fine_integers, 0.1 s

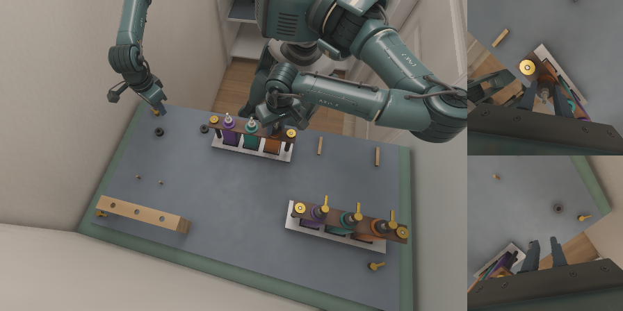R 558 -60 181, -1 0 -100, 14 -99 0, 22. L 326 236 162, 0 0 -100, 95 -30 0, 31. Base. Camera 608 463 783, -19 -36 -91, -77 64 -9
55822,-6023,18095,-31327,-2261,78,2213,32635,23562,16199,-25289,-18588,52,3132,0,0,0

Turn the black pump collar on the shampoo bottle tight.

55817,-6024,18086,-31329,-2261,80,2213,32657,23567,16191,-28561,-13099,20,2446,3,-10,2
